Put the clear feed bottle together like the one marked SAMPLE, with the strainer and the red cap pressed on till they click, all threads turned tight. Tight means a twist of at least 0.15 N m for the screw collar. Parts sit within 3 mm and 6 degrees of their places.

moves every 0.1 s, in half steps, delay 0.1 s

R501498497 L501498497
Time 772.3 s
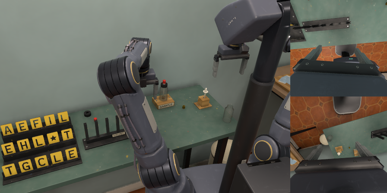C535 R589645495500600500402500481110e634590432 L497663475500600500598500519110e485590399

B503496500
B509485500
B517472499
B524462499
B528456499
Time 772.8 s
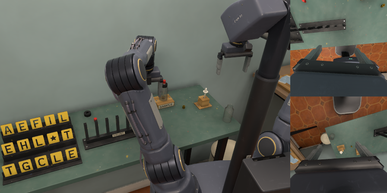C535 R596644501500600500402500481110e640590437 L504663481500600500598500519110e490590404

L501500502 B527456499
B523462499
B517473499
B509486500
hold
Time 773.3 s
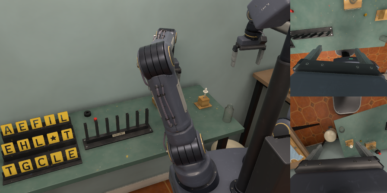C535 R615645518500600500402500481110e658590453 L523663498500600500598500519110e508590421

hold
hold
hold
hold
hold
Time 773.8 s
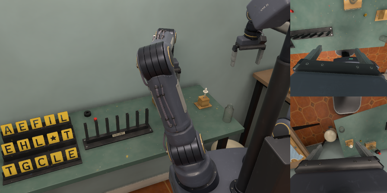C535 R614645518500600500402500481110e659590454 L522663498500600500598500519110e509590422

hold
R495506503500504500493
R486518511500510500470
R473536525500520500500
R462552537500530500460
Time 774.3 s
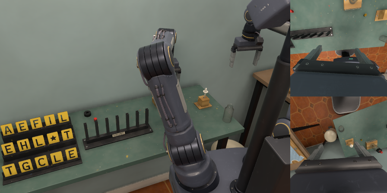C535 R611648520500600500401500487095e658591456 L522663498500600500598500519110e509590422

R449566547500538500460
R442574551503542501460
R440582555503546501469
R441580557501546502478
R442580556500544500500
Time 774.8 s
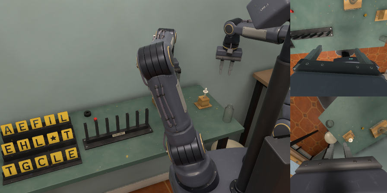C535 R597667534500600500403500525023e647595472 L522663498500600500598500519110e509590422

R443578553500542500500
R452570545503536501500
R466554532503528501500
R478538518501518502500
R489522509501508502500
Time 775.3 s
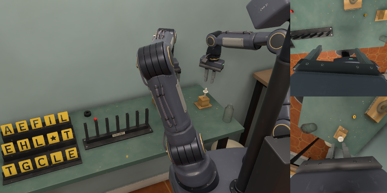C535 R584686546500600500417501556022e632604488 L522663498500600500598500519110e509590422

R498508504
hold
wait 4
R502498496
hold
R502498496
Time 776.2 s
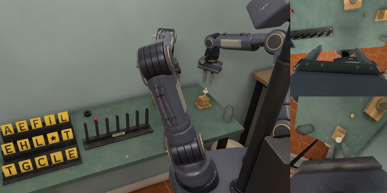C535 R583688547500600500418500557022e631606489 L522663498500600500598500519110e509590422

hold
hold
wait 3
R502504499
R500512500
R500524500
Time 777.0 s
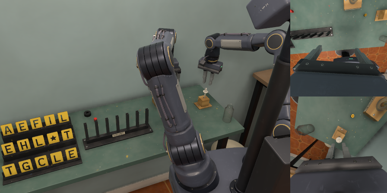C535 R583689547500600500418500557022e631606489 L522663498500600500598500519110e509590422

R502532499
R502532499
R502530499
R500522500
R501512497
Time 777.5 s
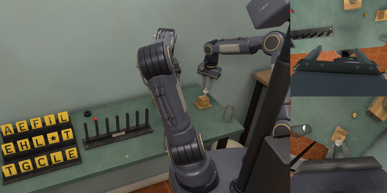C535 R583697547500600500418500557022e630608491 L522663498500600500598500519110e509590422

R501504497
hold
hold
R502498499500502500478
hold
hold
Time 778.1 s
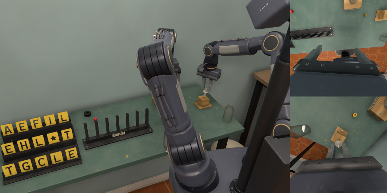C535 R583698547500600500418500558022e629609492 L522663498500600500598500519110e509590422

hold
hold
hold
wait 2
R501488497
R501476497
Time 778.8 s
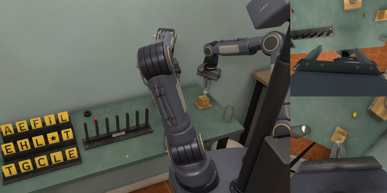C535 R583698548500600500418500558006e629609492 L522663498500600500598500519110e509590422

R501456497
R501440497
R502434499
R502434499
R501450497
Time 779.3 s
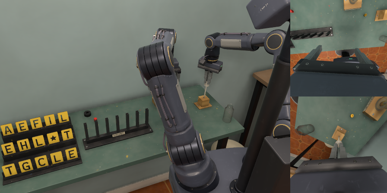C535 R583686547500600500418500558006e630605489 L522663498500600500598500519110e509590422

R501468497
hold
R502496499
hold
hold
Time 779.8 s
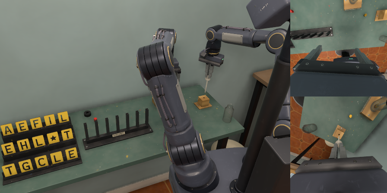C535 R583679547500600500418500558006e631604487 L522663498500600500598500519110e509590422

R491502496500504500500
R480506494500512500500
R461510486500526500500e478508506
R442514481500538500500
R426520477502548499500
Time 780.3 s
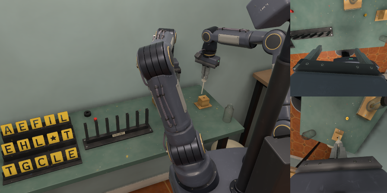C535 R577680546500600500428500569006e628605488 L522663498500600500598500519110e509590422

R417524475502552499500
R423522477501548502500
R441520480501538502500
R464514487501524502500
R481508492500514500500
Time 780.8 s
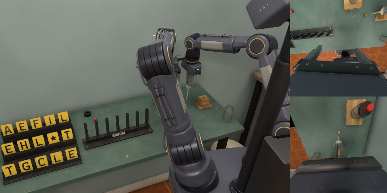C535 R557687540500600500461500592006e613608487 L522663498500600500598500519110e509590422

R493502497
hold
hold
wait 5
R502504499
R501510497
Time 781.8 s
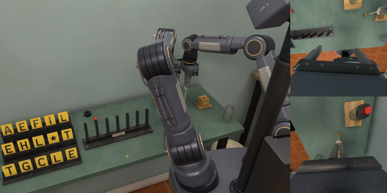C535 R555687540500600500465500594006e611609487 L522663498500600500598500519110e509590422

R501518497
R503524498
R503528498
R501526497
R501520497
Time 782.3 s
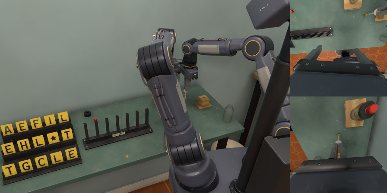C535 R556693540500600500465500594006e610611488 L522663498500600500598500519110e509590422

R502514499
R502510499
hold
hold
hold
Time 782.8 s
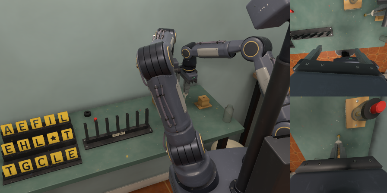C535 R555697540500600500465500594006e609612489 L522663498500600500598500519110e509590422

R502502499
R502506499
R503510498
R502512496
R503516498
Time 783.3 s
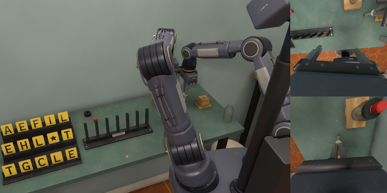C535 R555698540500600500465500594006e609612489 L522663498500600500598500519110e509590422

R503522498
R503526498
R502530496
R502536496
R502500499500500500500
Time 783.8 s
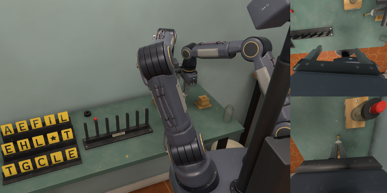C535 R555698540500600501465499594007e609612489 L522663497500600500598500519110e509590422

R503498498
R503498498500500500500
hold
hold
hold
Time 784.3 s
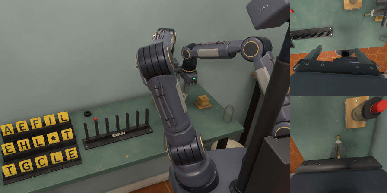C535 R555698540500600501465499594006e609612489 L522663498500600500598500519110e509590422

R501492497 L491504501
R502486496 L479512503500498500489
R503478498 L460522510500494500500
R503468498497502499500 L440530517500492500477
R510458494497504499500 L418540524500492500500
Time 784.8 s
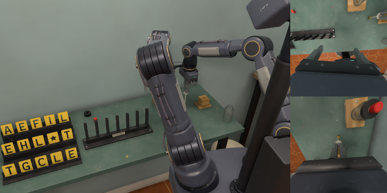C535 R556695539500600500465500594006e610611488 L515667500500600500598500521095e509590423

R521454488500506500500 L406546526501492502488
R536454483500510500500 L402548527501490502500
R548456476500516500500 L399548526501488502489
R560462471500520500500 L402548527501490502500
R570466465497522499500 L400548528501490502490
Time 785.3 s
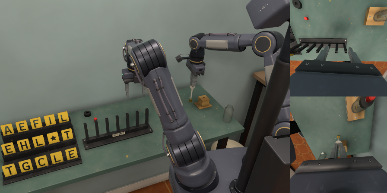C535 R564683535500600500475500597006e616604483 L488680507500600500595500530064e505594433

R576472463497524499500 L403548528502490499500
R576474463499524498500 L404548527502490499496
R578472462500526500500 L402548527501490502500
R575472462500526500500 L402548527501490502500
R575474462499524498500 L404548527501490502500
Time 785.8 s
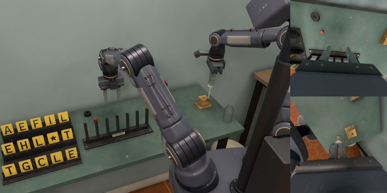C535 R584675526500600500499500600006e632593471 L461693515501600500592500539050e495604449

R575474462499524498500 L403548528501490502500
R569476468500522500500 L407546528501490502500
R561480470500520500500 L411546526501490502500
R550486475499516498500 L427542523501492502500
R538490482499512498500 L445536517503494501500
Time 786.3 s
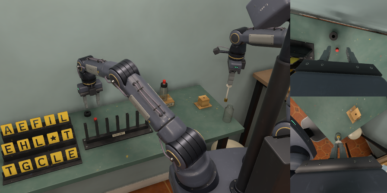C535 R603669517500600500520501598006e647589457 L434707522500600499588500548050e483626462

R525496487 L467524511
R514500492500504500500 L487514506
L497504502
hold
R502498499
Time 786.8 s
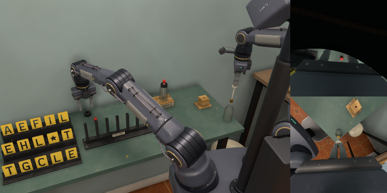C535 R607669515500600499525501597006e651588454 L427713524500600500587500549050e479638467

hold
hold
hold
L503496498
L505496497
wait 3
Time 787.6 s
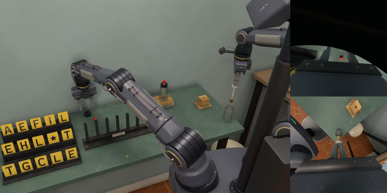C535 R607669515500600499525501597006e651588454 L428712524500600501587500549050e479637466

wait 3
R502502499 L502502499
R502508499 L502506499
R502516499 L502514499
R502522499 L504520500
R502532499 L504526500
R502540499 L502528499
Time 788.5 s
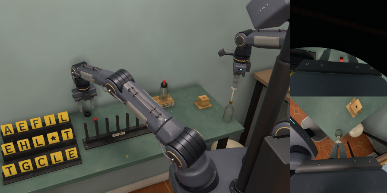C535 R607672515500600499525501597006e650589455 L428716524500600500587500549050e479639467

R502546499 L502526499
R502552499 L502520499
R502556499 L502512499
R502556496 L502506499500500500460
R502550496 L502500499500500500460
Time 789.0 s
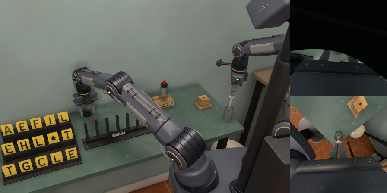C535 R607686515500600499525501597006e646589459 L428723525500600501587500549050e478642468

R503540498 L502498496500500500460
R502528499
R501520497 L502498499500500500464
R502512496
R503510498
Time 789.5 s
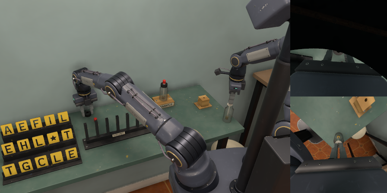C535 R607695515500600499525501597006e643591464 L428723525500600500587500549035e478642468

R503512498 L503498498
hold
hold
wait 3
R502500499500500500500
hold
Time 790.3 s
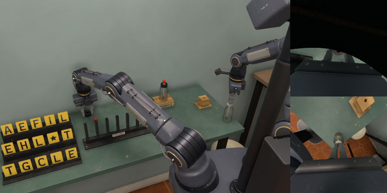C535 R607695515500600500525500597006e643591464 L428723524500600500587500549035e478642468

hold
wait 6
R502498499500500500540
R502498499500500500540
R502498499500500500540
R502500496500500500540
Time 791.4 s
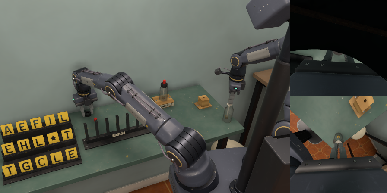C535 R606695516500600500525500597009e643591464 L428723524500600500587500549035e478642468

R502500496500500500539
R502498499
hold
hold
hold
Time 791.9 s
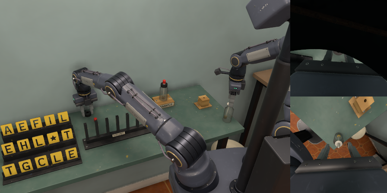C535 R606695515500600500525500597062e643591464 L428723524500600500587500549035e478642468

hold
R503504498501500502503 L502492499
R504510495 L502484499
R504510495500500504500 L506470499500498500500
R502504499502500508500 L513452499500496500500
R500500500504500514505 L533444496500490500500
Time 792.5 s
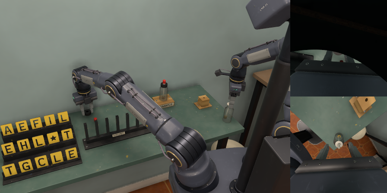C535 R607697515498600500525500597065e644591464 L428720525500600500587499550035e478640467

R499502498504500519500 L559448493498480501500
R499502498506498522503 L585456493498472501500
R499502498507498524500 L607468492500466500500
R497504499508500528500 L619478492500462500500
R497506499508500533500 L623480491500458500500
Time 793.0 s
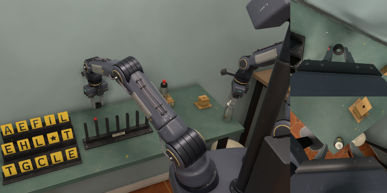C535 R606698515481598504524500597073e650591461 L446708524500600500575500566035e488621463

R497506499509500534500 L621482492499458498500
R496508500510500536500 L620482490499458498500
R496510500508500537500 L620482490500458500500
R497512499508500537500 L623482491500458500500
R497514499510500536500 L619482492499460498500
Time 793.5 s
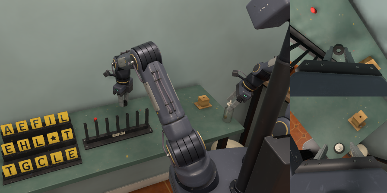C535 R605700516450586512524501597073e660593461 L479703522499600500543500590035e504605458

R497516499511500538500 L621482492499458498500
R497518499511500538500 L619482492500458500500
R497518499510500536500 L619482492500460500500
R500518500510500536500 L619482492500460500500
R500518500511500538500 L621482492502458499500
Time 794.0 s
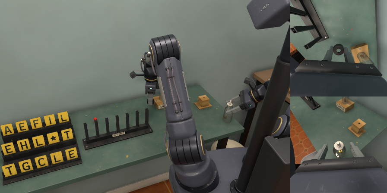C535 R604705516424563518524501597073e673603470 L513699520500600500505500600035e519597455

R500518500510500536500 L623482491502458499500
R500516500510500532500 L619482492499458498500
R499514498508500528500 L619484492499458498500
R498512497507500524500 L620484490500458500500
R499508498506500517500 L618482490500460500500
